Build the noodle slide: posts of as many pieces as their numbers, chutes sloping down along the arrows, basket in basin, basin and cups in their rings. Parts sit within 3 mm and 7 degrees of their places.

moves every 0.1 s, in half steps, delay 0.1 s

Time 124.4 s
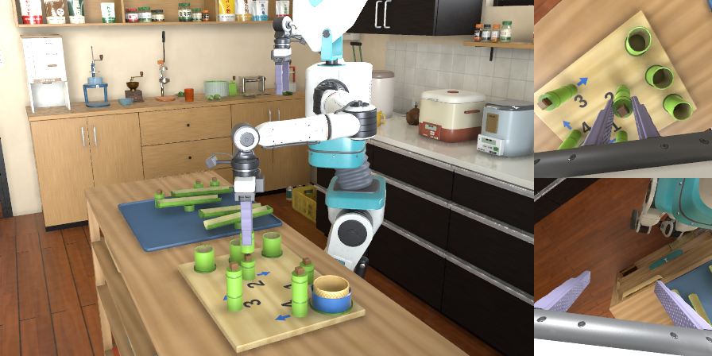C517 R517575792500600500477500403128e568531842 L487636555500600500501500600034e559565577

hold
hold
L499508502
L499516502
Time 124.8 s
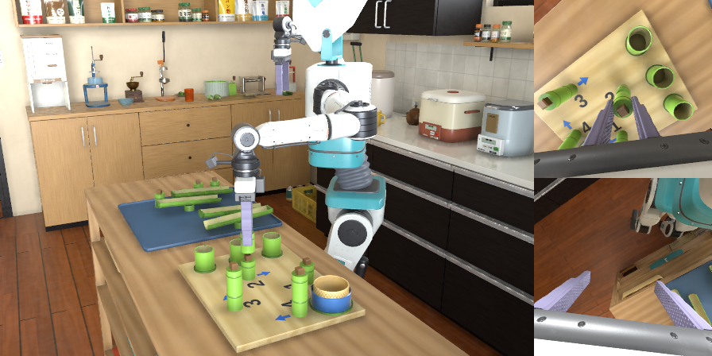C517 R517575792500600500477500403128e568531842 L487637555500600499501501600034e559565577

L500520500
L500518500
L500520500
L500520500
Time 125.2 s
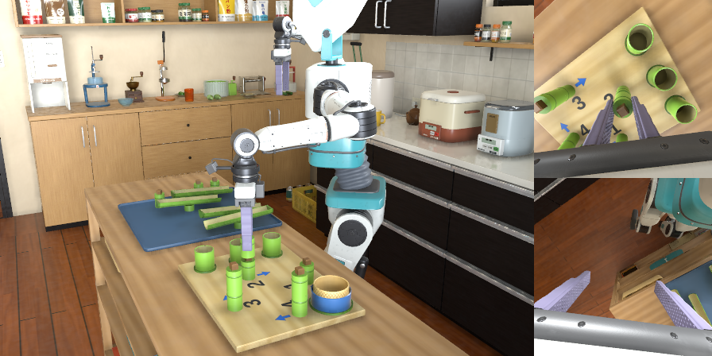C517 R517575792500600500477500403128e568531842 L487640555500600499501501600034e559565577

L500512500
L500504500
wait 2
L500502500500500500511
L500500500
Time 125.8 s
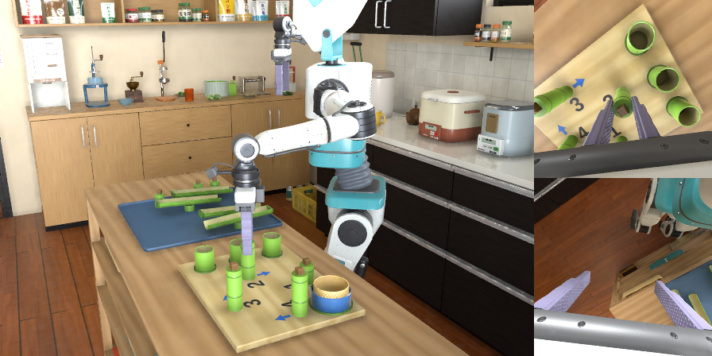C517 R517575792500600500477500403128e568531842 L487643555500600499501501600034e558565577

hold
hold
hold
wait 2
L500470500
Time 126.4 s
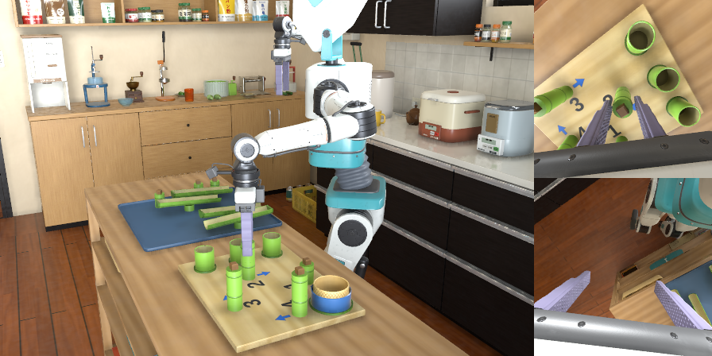C517 R517575792500600500477500403128e568531842 L487643555500600499501501600045e558565577

L499438504e503498500
L496424526501504498500e504502501
L489426553500508500500
L484444577500508500500
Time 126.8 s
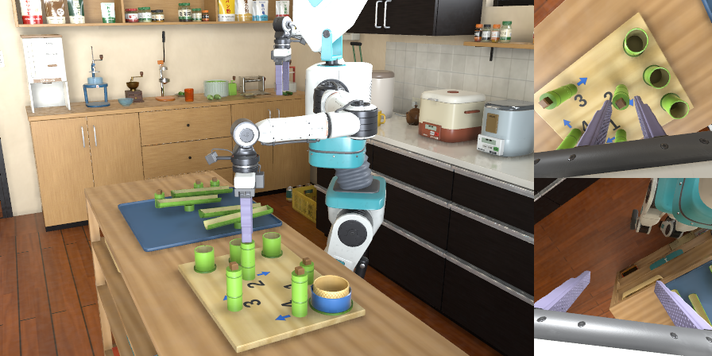C517 R517575792500600500477500403128e568531842 L487632558500600500503500600045e559564577

L480462592501508498500
L479476601501510498500
L478484605501510498500e474506498
L478490605503508500500
